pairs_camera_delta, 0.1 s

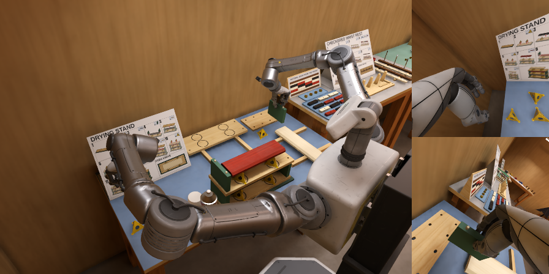R 395 -175 1696, 1 77 63, 84 -34 41, 12, tips 16 36 134, 25 64 136, 6 64 135, -11 47 60. L -282 165 1087, 1 78 62, 95 18 -24, 39, tips 14 -23 134, 26 -78 135, 7 -79 135, -10 -43 71. Base. Camera 1085, -1 -78 -62

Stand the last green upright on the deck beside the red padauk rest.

R: position x=-7 y=+27 z=-61 rotation rx=-0.8 ry=+0.5 rz=-0.6 grip=-12 thumb thumb_x=+1 thumb_y=+25 thumb_z=-9 index index_x=-2 index_y=-13 index_z=-5 middle middle_x=-1 middle_y=-11 middle_z=-5 ring ring_x=+0 ring_y=+0 ring_z=+0 | L: rotation rx=+0.0 ry=+0.0 rz=+0.0 grip=-1 thumb thumb_x=+0 thumb_y=+0 thumb_z=+0 middle middle_x=+0 middle_y=+0 middle_z=+0 ring ring_x=+0 ring_y=+0 ring_z=+0 | base forward=+0 left=+0 turn_left=+0.0
